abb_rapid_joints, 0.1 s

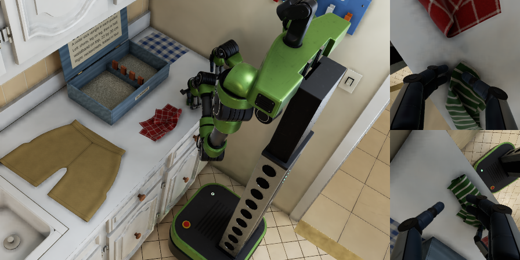R joints 7 -9 134 163 88 22, 420 -295 99, 1 0 -100, -83 56 -1, 40, tips 0 -29 146, 12 28 147, -12 28 147. L joints -48 6 104 -16 -74 -156, 414 -111 18, -2 1 -100, 91 -41 -2, 25, tips 0 21 145, 12 -21 146, -12 -21 147. Torso joints 667. Base. Camera -259 1169 1539, 28 -58 -77, -79 -59 15
T_ROB_R: MoveAbsJ [6.8,-8.8,134.0,162.8,88.1,22.0], vmax, fine, tool0;
T_ROB_R: g_MoveTo 39.9;
T_ROB_R: Set_thumb [0.0,-29.2,145.8];
T_ROB_R: Set_index [11.5,28.0,146.6];
T_ROB_R: Set_middle [-11.5,27.5,146.6];
T_ROB_L: MoveAbsJ [-48.2,5.8,103.9,-15.6,-74.3,-156.4], vmax, fine, tool0;
T_ROB_L: g_MoveTo 24.9;
T_ROB_L: Set_thumb [0.0,21.5,145.3];
T_ROB_L: Set_index [11.5,-20.6,146.4];
T_ROB_L: Set_middle [-11.5,-20.6,146.8];
Set_torso [666.6];
Set_base [0.0,0.0,0.0];

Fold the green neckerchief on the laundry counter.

T_ROB_R: g_MoveTo 39.7;
T_ROB_R: Set_thumb [0.0,-28.6,145.8];
T_ROB_R: Set_index [11.5,27.5,146.6];
T_ROB_R: Set_middle [-11.5,27.3,146.5];
T_ROB_L: MoveAbsJ [-48.2,5.7,103.2,-15.6,-73.6,-156.3], vmax, fine, tool0;
T_ROB_L: g_MoveTo 20.2;
T_ROB_L: Set_thumb [0.0,17.5,144.3];
T_ROB_L: Set_index [11.5,-17.6,145.4];
T_ROB_L: Set_middle [-11.5,-16.6,145.8];
